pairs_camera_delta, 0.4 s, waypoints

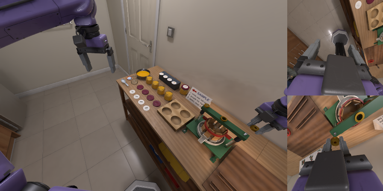R 493 142 454, 0 71 71, -14 -70 70, 29. L -178 -114 431, 0 70 71, 99 8 -8, 94. Base. Camera 708, 0 -70 -71

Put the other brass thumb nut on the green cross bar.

R: position x=-1 y=+20 z=+21 rotation rx=+0.6 ry=-18.6 rz=-18.8 grip=-10 | L: position x=+0 y=+0 z=+0 | base forward=+0 left=+0 turn_left=+0.0
